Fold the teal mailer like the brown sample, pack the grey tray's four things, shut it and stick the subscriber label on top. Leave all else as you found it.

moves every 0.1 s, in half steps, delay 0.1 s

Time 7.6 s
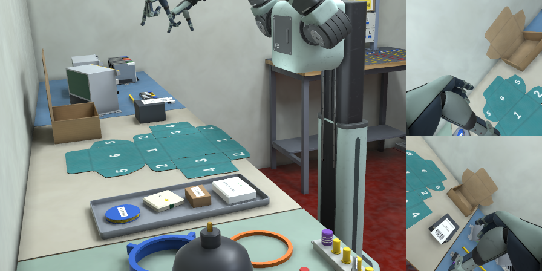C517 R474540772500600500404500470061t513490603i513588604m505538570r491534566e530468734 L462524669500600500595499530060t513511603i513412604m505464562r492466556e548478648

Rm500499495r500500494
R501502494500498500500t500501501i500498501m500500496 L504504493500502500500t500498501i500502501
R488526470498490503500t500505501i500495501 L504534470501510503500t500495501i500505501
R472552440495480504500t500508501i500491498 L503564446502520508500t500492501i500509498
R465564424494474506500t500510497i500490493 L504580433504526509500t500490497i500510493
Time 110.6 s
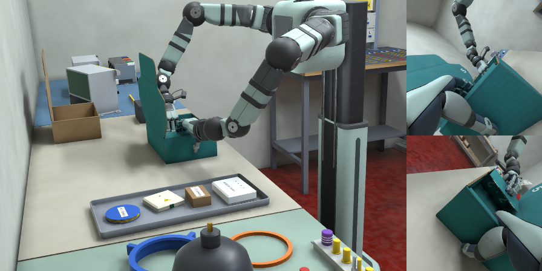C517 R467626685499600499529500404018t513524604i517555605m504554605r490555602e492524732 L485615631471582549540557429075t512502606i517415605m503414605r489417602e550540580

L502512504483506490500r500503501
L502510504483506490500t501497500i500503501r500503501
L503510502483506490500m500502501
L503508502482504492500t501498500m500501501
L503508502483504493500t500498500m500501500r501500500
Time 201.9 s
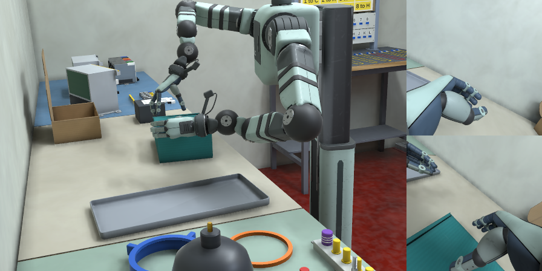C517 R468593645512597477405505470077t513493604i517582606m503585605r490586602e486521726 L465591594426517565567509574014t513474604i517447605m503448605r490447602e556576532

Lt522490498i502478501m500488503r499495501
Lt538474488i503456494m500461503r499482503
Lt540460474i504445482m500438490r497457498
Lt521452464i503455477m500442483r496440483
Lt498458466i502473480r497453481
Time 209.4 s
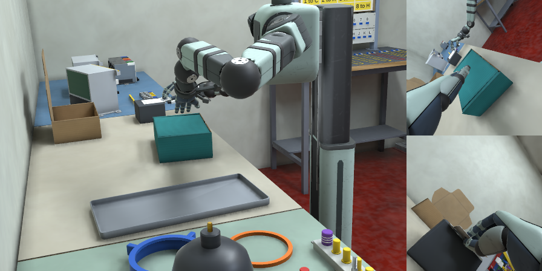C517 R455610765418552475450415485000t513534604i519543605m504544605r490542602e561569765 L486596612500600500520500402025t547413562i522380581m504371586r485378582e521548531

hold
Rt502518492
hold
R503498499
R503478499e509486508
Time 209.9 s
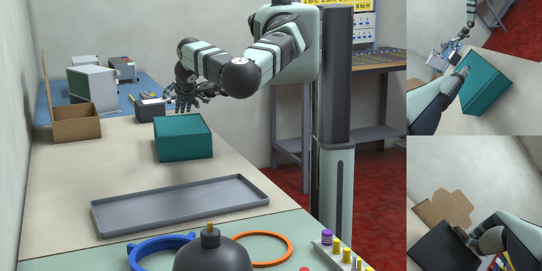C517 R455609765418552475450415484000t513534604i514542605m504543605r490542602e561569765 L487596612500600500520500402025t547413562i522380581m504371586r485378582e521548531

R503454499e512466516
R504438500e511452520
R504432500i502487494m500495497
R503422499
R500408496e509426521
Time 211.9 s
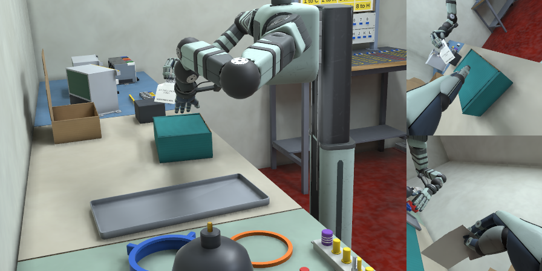C517 R468577697472553420483415449000t513535604i521541605m504544606r490539601e537536772 L486596612500600500520500402025t547413562i522380581m504371586r485378582e521548531

R518502397501460498500
R517502394500458500500t504516493i498489495
R518504397500458500500
R519504395500458500500i501487494e404510442
R517504399500460500500
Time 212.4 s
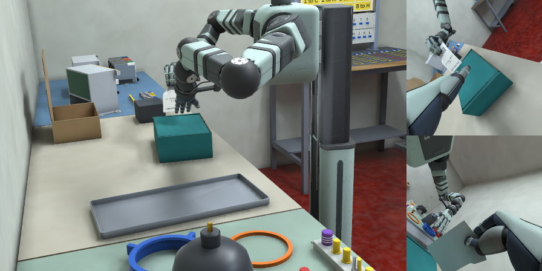C517 R473578669504554416503416446000t513535603i514543605m504542604r490539601e510535759 L486596612500600500520500402025t547413562i522380581m504371586r485378582e521548531

R513502429500474500500
R506498469500490500500i502486494m500495497
R504498498
hold
Rt500516493i499488495
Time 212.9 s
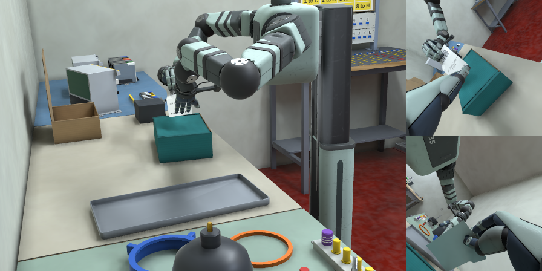C517 R475579660514554417509416447000t515535604i519542605m504542604r490539601e503536753 L487596611500600500520500402025t547413562i522380581m504371586r485378582e521548531

hold
hold
Ri494492496m500493497
R502500501
hold
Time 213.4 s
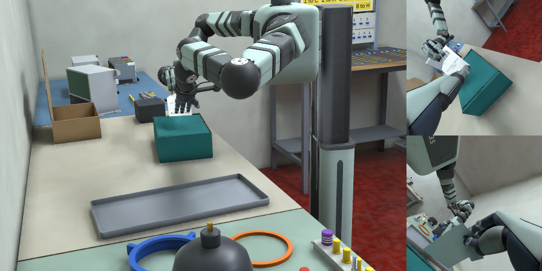C517 R474579660514554417509416447000t513535604i518542605m503543605r490539601e503536753 L486596611500600500520500402025t547413562i522380581m504371586r485378582e521548531

Rt503516493i498488495
hold
R503504499
R505520496
R504534493
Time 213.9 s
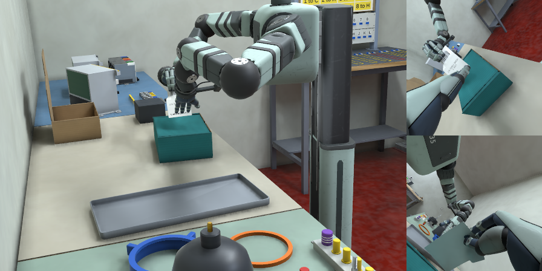C517 R475581660514554417509416447000t513535604i519542606m502542605r490539601e502537753 L487596611500600500520500402025t547413562i522380581m504371586r485378582e521548531

R503540490
R502540497
R501534510
R500530521 L500502512
R499530525 L498508540
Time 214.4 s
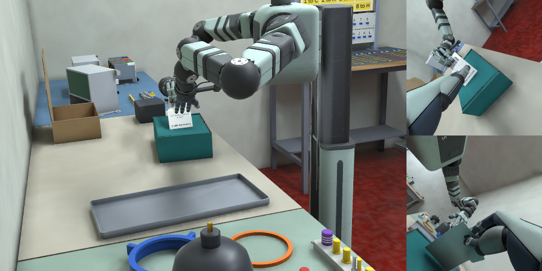C517 R474590661514554417509416447000t514535604i519542606m502542605r490539601e500543750 L486596612500600500520500402025t547413562i522380581m504371586r485378582e520549531

R498532524 L495514564e445528547
R496532523 L492518574497498501500e440534555
R498534520 L492526569
R501534514i497487494 L494538559
R501528510 L496546544
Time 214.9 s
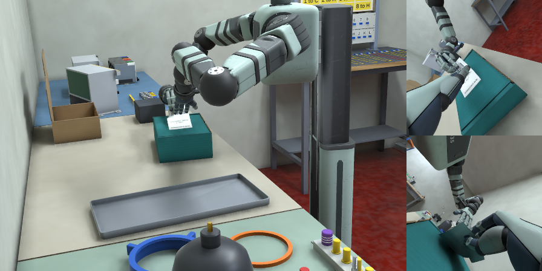C517 R473599666514554417509416447000t513535604i519542606m502542605r490539601e501549750 L484601628500600499521499402025t547413562i522380581m504371586r485378582e509555542

R502516504 L499542522502500501500
L501536505
L503532499
L503530499e510524503
L502532501
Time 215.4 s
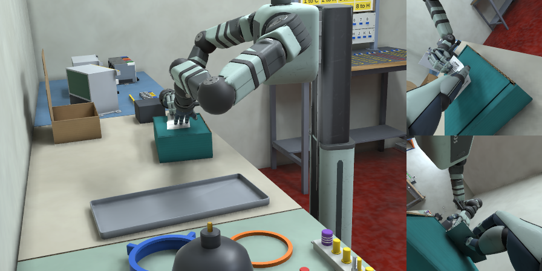C517 R473602667514554417509416447000t513534604i515542605m503542605r490539601e502552749 L483611632500600500521500402025t547413562i522380581m504370584r485378582e507561546

L502530501
L503524499r500500499
hold
Lr499502502
Li500502503m499508510r499502502
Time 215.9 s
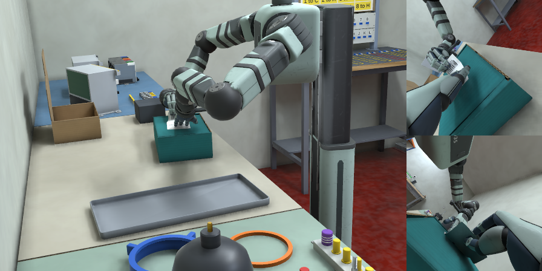C517 R473602667514554417509416447000t513534604i515542605m503542605r490539601e502552749 L483615632498600504521505402028t547413562i522378579m504366579r485376579e511564545

Rt501510496i501492496m501497498 Lm499509511
Rt500502500i500499500m500499500 L502512501m499510511r499502503
Rt500499500i500501500m500501500r500501500 Li500502502m499509510r500502503
Li500503503m499510512r500503504
Ri500501500m500501500r500502500 Lm499511512r500504505
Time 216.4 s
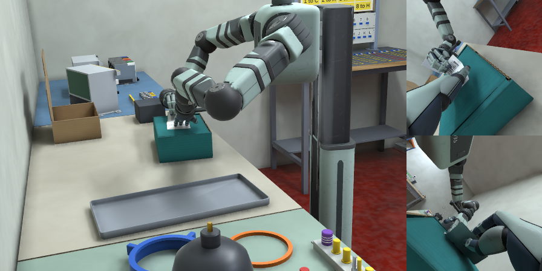C517 R473602667514554417509416447000t513531604i515543606m503543605r490539601e501552749 L483614633498600505521505402027t547413562i522379580m504368581r485377580e511564545

Rt500501499m500502500r500502500
Rt500499499i499508500m500505500r500505500 Lm499510511
Rt500496499i499514500m500509500r500507500 Li500502502
Rt500495500i501512499r500508501 Lm499511512
Rt500495500i502506500r499509501 Lm499512513
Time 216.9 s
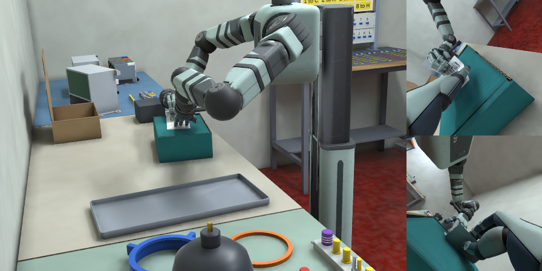C517 R474602667514554417509416447011t513526604i515550605m503549605r490545601e501552749 L483614633498600505520505402026t547413562i522380581m504369582r485378581e511564545

Lm499511512
Rm501501500 Lm499512513r500503503
R499498506i501499500 Li500502502m499513513
R498498515 Lm499514514
R497498526 Li500502503r500503503
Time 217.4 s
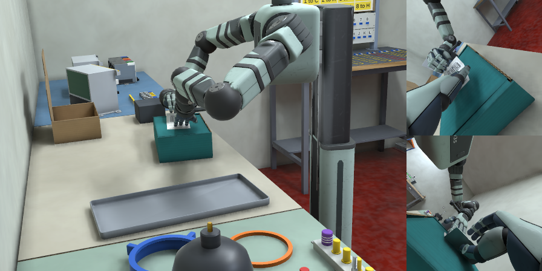C517 R473602668514554417509416447021t513519605i517553606m504553605r489553602e502552749 L483614633498600505520505402026t547413562i522380582m504369583r485378582e510564545

R495496532t499504499 Li500503503m498514514
R494494538t499505499 Li500502502m498515515
R494492547501500503500t500506499
R491492555t500506499 Lr500504504
R491494559t500507498 Li500503503
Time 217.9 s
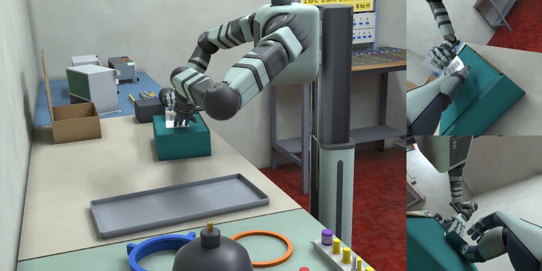C517 R472601676514554417510416447020t512521605i518553605m504553605r489553602e505554752 L483614634498600504520505402026t547413562i523380581m502368582r485378581e510564546

R491494552 Li500503504m500516516r500504505
R496496530t500503499 Lm501516516r500504505
Rt500500501 Lm501517516r500504505
Li500502502m502516515
Lm502517515
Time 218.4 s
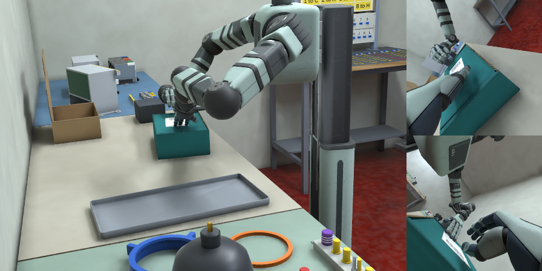C517 R471601684514554417510416447015t512526604i518553605m504553605r489553602e508555754 L483614634498600505521505402025t547413562i523380582m502369584r485379582e510564545

Li500501501r500503503
Lm502518516
R503498495 Lm502519516
R501498494 Li499501501m502519517
Lm502520517
hold
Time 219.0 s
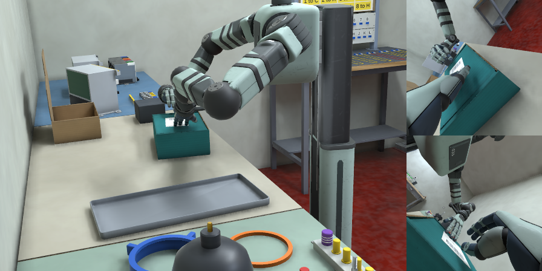C517 R471601683514554417510416447015t512526605i518553605m504553605r489553602e508554754 L483614634498600505521505402025t547413562i523380582m503370584r485379583e510564545

Li499500500r500502502
Lm502521517
R498500515 Lm502521518
R495502536
R494516538500502500500 L507510488
R497532526 L506500490m502522518
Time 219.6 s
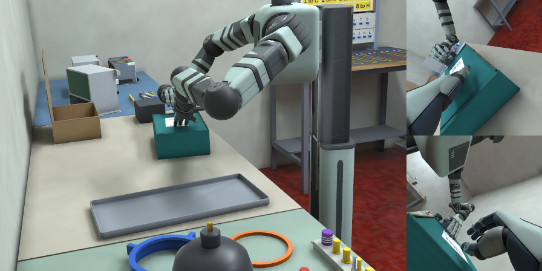C517 R470601688514554417510416447015t512526605i518553605m504553605r489553602e509556754 L483614634498600505521505402025t547413562i522380582m503370584r485379582e510564545

R498528511 L505498507m503522518
R502512501 L505502531i501499499r499500500
R502506497 L505508547m503517513r500498498
Rt499493502 L506514554491504495500m503512509e459514562
Rt499491502 L504516558m503513510e460512565
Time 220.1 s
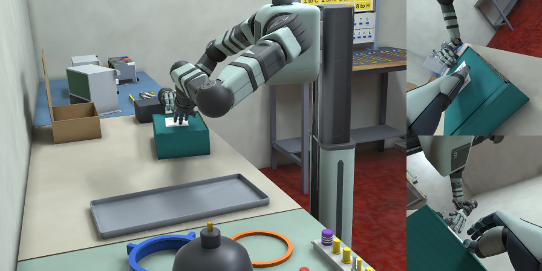C517 R469605690513554417510416447009t513531603i518553605m504553605r489553602e511562753 L483611640498600504522505402021t547413562i523379581m503380594r485379583e505564550

Rt499490502 L501514558m503512509e461508567
Rt499489502 L500518560m503504503
L498522559m503500500
Rt499488502 L490522554m503497498
Rt499487502 L479520548m503496498
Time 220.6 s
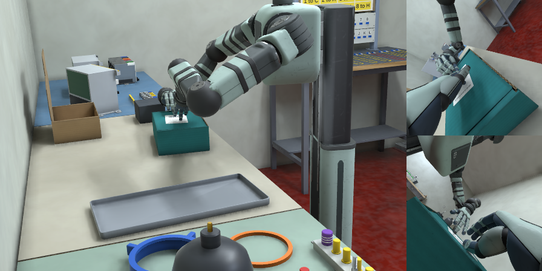C517 R469605690513554417510416447010t513531604i518553605m504553605r489553602e511562753 L481611655498600506521506402019t547413562i523379581m505384597r485379582e497566564

Rt499486502 L468520528m502496497
Rt499485502 L458518505m500495496e482490536
L465516480m499498498
Rt499483502 L488508456m498502502
Rt499482503 L505506440m496502503
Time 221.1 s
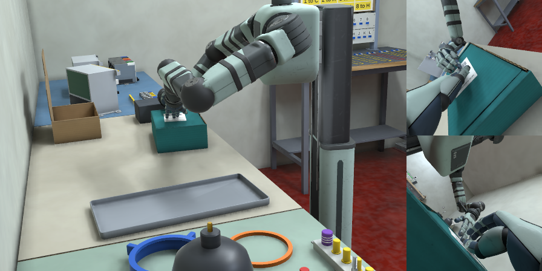C517 R469605691513554417509416447009t513531603i518553605m504553605r489553602e511562753 L473613655499600503519503402025t547413562i523379581m510372586r485379582e496565566

Rt499480503 L510504439m496503504
L510504439m496504505e521494456
Rt499479502 L509504441m495505506e524498458
L509504441m494505506
Rt499478502 L511504442m494505506
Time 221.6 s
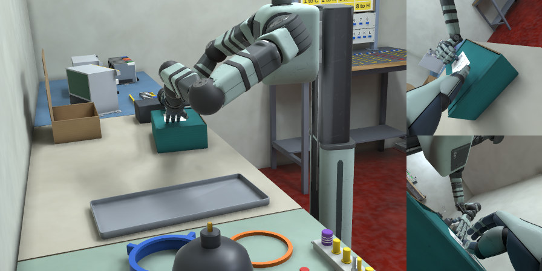C517 R469605690513554417510416447011t513530603i518553605m504553605r489553602e511562753 L476613640500600501520501402026t547413562i523379581m504369584r485378582e502563554

Rt498477503 L523502456m496507507
L537502475
Rt498477503 L542504499
Rt498476502 L539504520m500506506
L525504537m504505506e481516533
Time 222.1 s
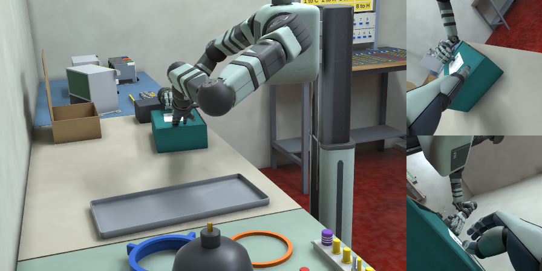C517 R469605690513554417510416447012t513529604i518553605m504553605r489553602e511562753 L483612636499600501520502402025t547413562i523379581m497372586r485378582e506563549

Rt498475501 L508504546m506505506e473516547
L500504537
Rt498474501
L501506503m504504504
Rt498473502 Lm504503504
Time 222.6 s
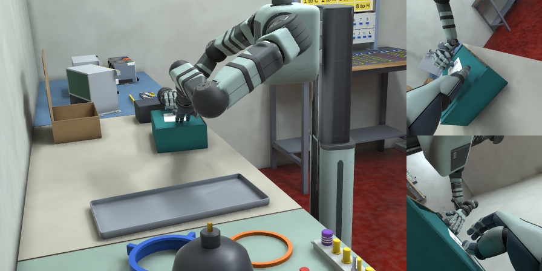C517 R469605690513554417510416447012t513528604i518553605m504553605r489553602e511562753 L484612643499600502520502402024t547413562i523379581m501372587r485378582e503565554

Lm505503503
Rt497473502
Rt497472501e506498506 Lm504503503
Lm504504504
R504486505t497471501 L506476490
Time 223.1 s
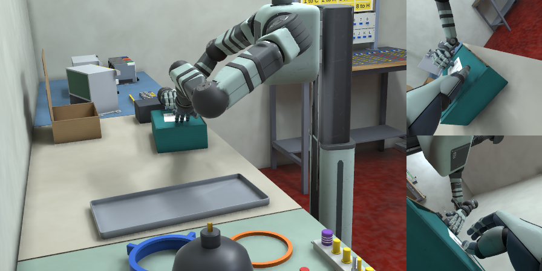C517 R469604690513554417510416447013t513528604i518553605m504553605r489553602e512561755 L484613643499600502520502402025t547413562i523379581m504371586r485378582e503565555

R502452513 L506440473m503504504
R498434536e522458534 L504424449m501501501
R496434555t499492499 L508436426m498497497
R494440566t501517500 L513450410m497496496e545462434
R493444568t502523500 L511456405e557454429
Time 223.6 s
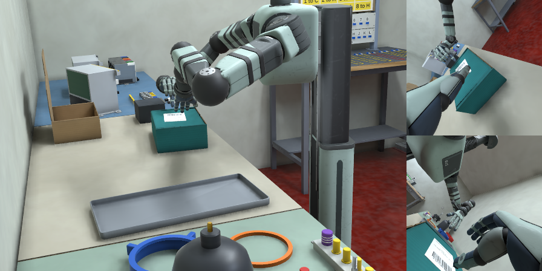C517 R468592699513554417509416447038t510502605i518553605m504553605r489553602e516554760 L485599631500600500520500402024t547413562i523379581m506373588r485378582e504556547

R495462548t502521499 L507458405e564444429
R498484520 L506458406e566446439
R499496502 L506470434e547470463
L504488470
hold
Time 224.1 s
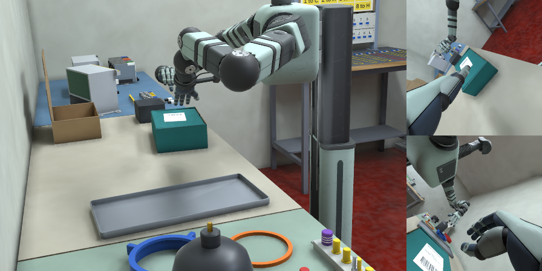C517 R466585708513554417509416447015t512525605i518553605m504553605r489553602e520554763 L486589610500600500520500402025t547413562i523379581m504371586r485378582e520544530

Rt500501500
R503500499 L502500501
L503500499499500502500
hold
R505500499
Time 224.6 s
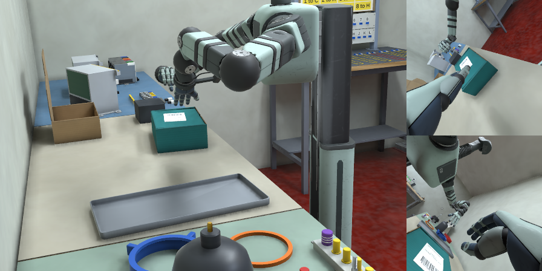C517 R466586708513554417509416447014t513526605i518553605m504553605r489553602e520554763 L486589610500600500520500402025t547413562i523379581m504371586r485378582e521544530

hold
hold
hold
R501520503515500502500t500498500i500502500m500502501r500503500 L500506523
R499542506529498505500t500494500i500505500m500506501r500506500 L500514548
R497550510535498507500t500491500i500509500m500509500r500509500 L499520562500498500500
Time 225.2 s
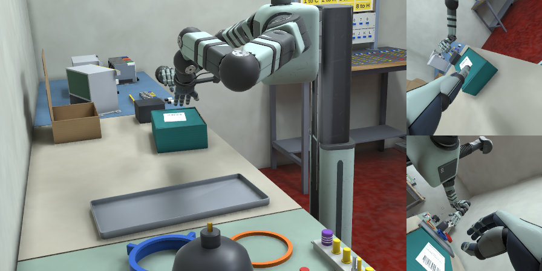C517 R467589708513559421510420441016t513525605i518554605m504553605r489554602e517549762 L486590613500600500520500402025t547413562i523379581m504371586r485378582e517545533

R497556510538498506500t500489500i500511500m500511500r500511500 L498520563
R498558511538498506500t500489500i500511500m500511500r500511500 L500520564e450530550
R501556510540498507500r500507500e453442473 L500520567
R504548505529498505500e467458481 L500528576
R506536497515500502500e480488484 L497534586500498500500
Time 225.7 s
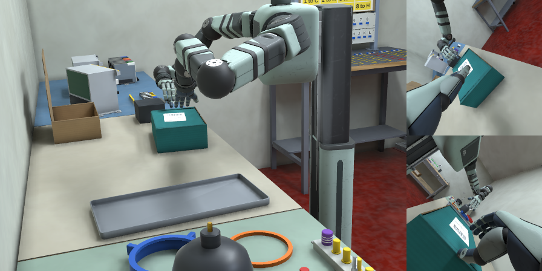C517 R465604712510583445516444419043t512512605i518568606m504568606r489568602e507536757 L485596631500600499521499402025t547413562i523379581m504371586r485378582e503552547

R509530489e488510489 L495544592
R507528488 L493556588
R504518489 L494552561
L498538527
L500528504
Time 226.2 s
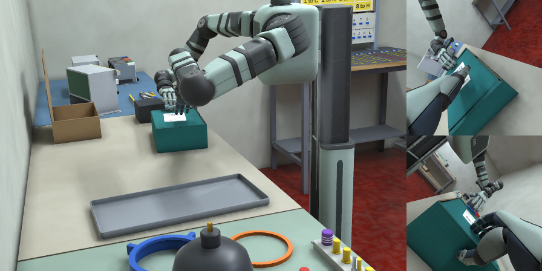C517 R466611710509584447516446417046t512511605i518568605m504569605r489568602e505538755 L483609651500600499521499402025t547413562i523379581m504371586r485378582e496561563

Rm499499500 L499524502
L497518517
L494508538
R503502499m500499501 L492504553500500500500e482508552
Rm500498501 L493502556m500503503e482506559
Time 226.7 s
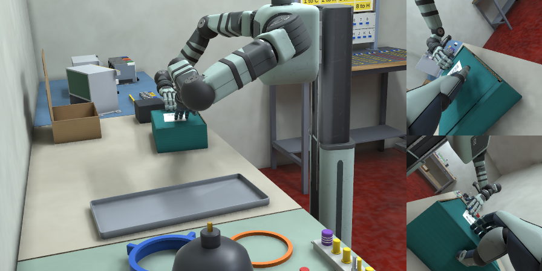C517 R466610710509584447516446417047t512510605i518568605m503569605r489568602e505538755 L482613657500600500522500402026t547413562i523379581m504369583r485378582e494563569

L493502556m500503504e482502559
L492500553m500504504e482496559
L492500553m500504504e484496560
Rm500497500 L491500552m500504505e487494559
L492486526e489486535
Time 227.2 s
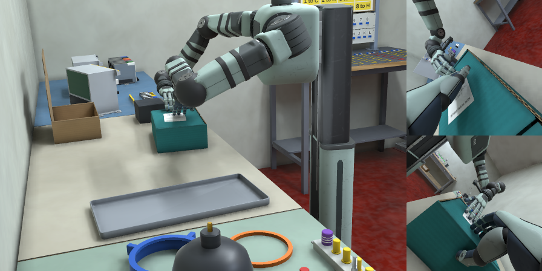C517 R466610710509584447516446417047t512510605i518569605m503569605r489568602e505538755 L479613672500600501522501402025t547413562i523379581m504370584r485378582e490563583

Rt500501500 L496462484m500504504e490474497
L494460446m500503503e497476461
Rm500496500 L491476423m500499499e508486438
Rm500495500 L487492414m500497497e518494429
L487498414e523496428
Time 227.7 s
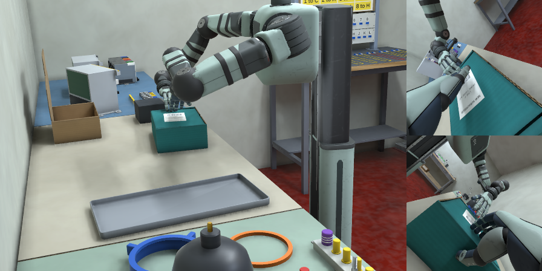C517 R466610710509584447516446417046t512510605i518569605m503569605r489568602e505538755 L477607663500600500522500402024t547413562i523379581m504373587r485378582e491559572

L490518434
L492542458
L493540496
L492520530
L493506552
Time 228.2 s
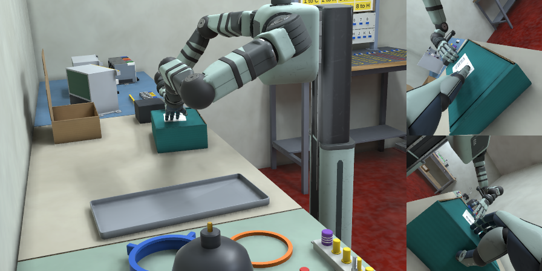C517 R466610710509584447516446417046t512509605i518569605m503568605r489568602e505538755 L474612651500600500522500402026t547413562i523379581m504370584r485378582e496562564

Rt500500499 L492504558m500503503e479504560
Rt500504500i500498500m500497500r500497500 L493502556m500503504e481504561
Rt501507499i500496499r500495500 L493502556e483500562
L491502555e484496563
Rt500505500i500498500m500497500 L491502555m500504505
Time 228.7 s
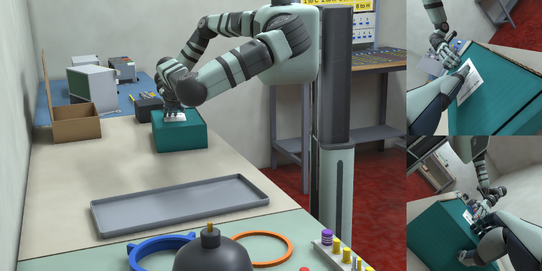C517 R466610710509584447516446417044t513511604i518566605m503569605r489565602e505538755 L471613667500600501522501402026t547413562i523379581m504369583r485378582e491562580

Rt500502500i500500501m500498499 L496502539
Rt500501500i500501500 Lm500505505
Rt501500500i500501500m500498500 Lm500505505
Rt500499500r501500500 Lm500504504
Ri500501500 Lm500504505
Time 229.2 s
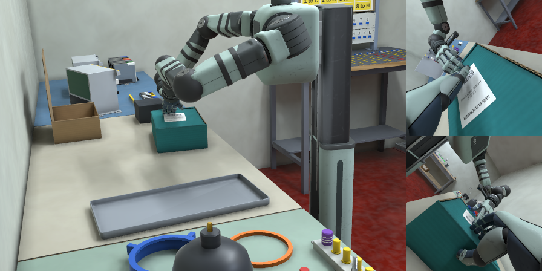C517 R466610710509584447516446417045t513511604i518567605m504569605r489564602e505538755 L470613674499600501522501402026t547413562i523379581m503370584r485378582e490562585

L504474489
Rt500499500 L509434473m500505506
R502482504r499500500 L517420447m500502502e493462461
R502454513 L525436422m500498498e505474436
R498434520t500501500r499504500 L530454404m500497497e514468416
